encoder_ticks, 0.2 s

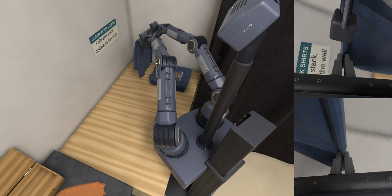R joints -2 59 -11 33 1 19 -115, 873 -264 394, 93 2 -38, 36 22 90, 6. L joints -44 71 -35 39 -37 28 -18, 781 -114 394, 93 -3 -37, -37 -22 -90, 4. Torso joints 580. Base. Camera -203 453 980, 58 -35 -74, -56 -83 -5
2023,2724,1920,2423,2058,2267,742,6,1546,2861,1649,2487,1628,2367,1841,4,580,0,0,2048

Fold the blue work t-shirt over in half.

2030,2754,1916,2402,2060,2246,757,1,1560,2890,1635,2473,1618,2335,1858,0,580,0,0,2048
